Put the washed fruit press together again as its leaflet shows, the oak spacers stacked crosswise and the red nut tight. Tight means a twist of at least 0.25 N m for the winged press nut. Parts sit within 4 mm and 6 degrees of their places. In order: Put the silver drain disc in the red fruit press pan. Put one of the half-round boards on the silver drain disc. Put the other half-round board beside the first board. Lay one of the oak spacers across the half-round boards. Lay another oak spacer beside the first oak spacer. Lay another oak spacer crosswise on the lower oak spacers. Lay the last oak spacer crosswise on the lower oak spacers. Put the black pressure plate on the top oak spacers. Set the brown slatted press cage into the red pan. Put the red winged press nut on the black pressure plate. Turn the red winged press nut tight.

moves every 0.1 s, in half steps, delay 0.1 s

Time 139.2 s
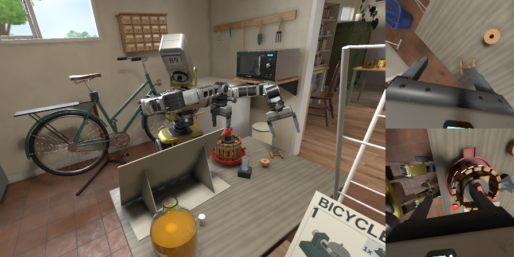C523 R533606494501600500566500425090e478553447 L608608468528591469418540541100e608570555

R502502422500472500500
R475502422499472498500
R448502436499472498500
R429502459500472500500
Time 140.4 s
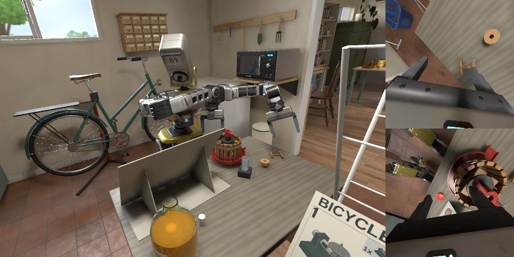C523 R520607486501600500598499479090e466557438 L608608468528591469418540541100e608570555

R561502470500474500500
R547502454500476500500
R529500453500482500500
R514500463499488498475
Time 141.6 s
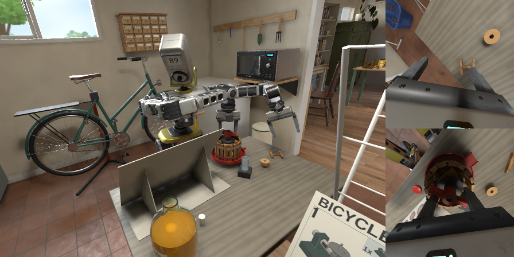C523 R538608476500600500600500505064e474560442 L608608468528591469418540541100e608570555

R500500500500532500500
R500500500500534500500
R500500500500534500500
R500500500500532500500
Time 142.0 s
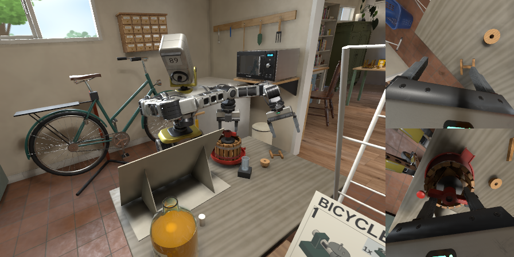C523 R538608476500600500599500483064e474559442 L608608468528591469418540541100e608570555

R500500500500532500500
R500500500500532500500
R500500500500534500500
R500500500500532500500
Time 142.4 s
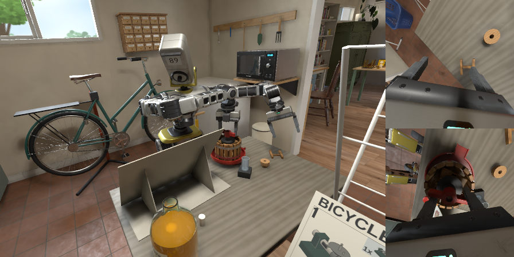C523 R538608476500600500592500460065e474558442 L608608468528591469418540541100e608570555

R500500500500524500500
R500500500500516500500
R500500500500512500500
R501500502500512500500
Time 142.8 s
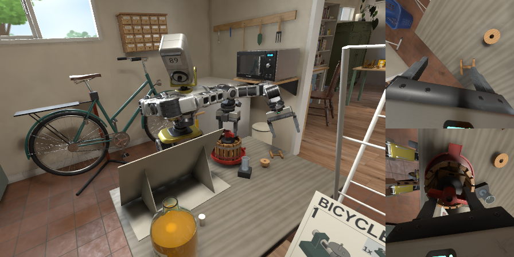C523 R538608476500600500583500444065e474558442 L608608468528591469418540541100e608570555

R501500502499512498500
R501500502499512498500
R500500500500512500500e499488503
R500500500500512500500
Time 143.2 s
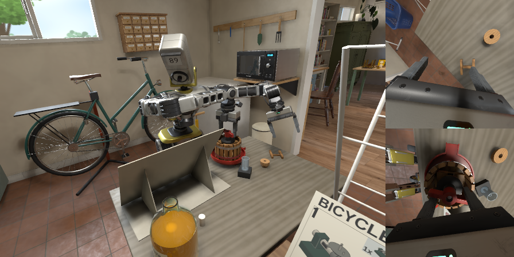C523 R538608476501600500578499437065e473557442 L608608468528591469418540541100e608570555

R500500500500512500500
R500500500500512500500
R500500500500514500500
R500500500500514500500
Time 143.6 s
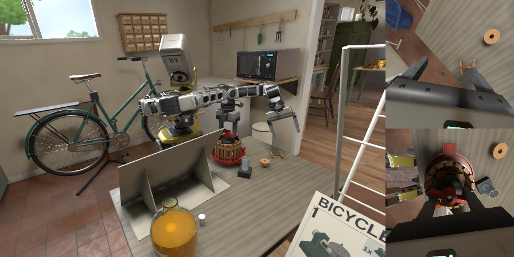C523 R538608476501600500573499431065e473556443 L608608468528591469418540541100e608571555

R500500500500512500500
hold
R500500500500508500500
R500500500500508500500
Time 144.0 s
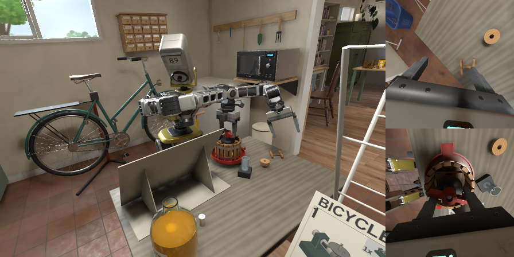C523 R538608476500600499569499427065e473555443 L608608468528591469418540541100e608570555

R500500500500508500500
R500500500500508500500
R500500500500510500500
hold
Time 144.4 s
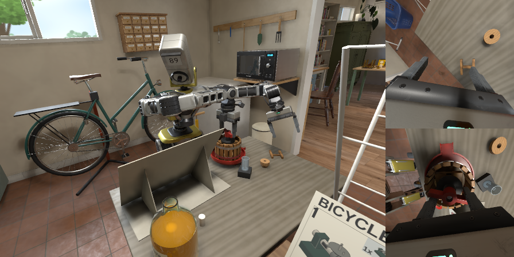C523 R538608476500600499567499426065e473555443 L608608468528591469418540541100e608570555

R500500500500510500500
hold
R500498500500510500500
R500498500500510500500
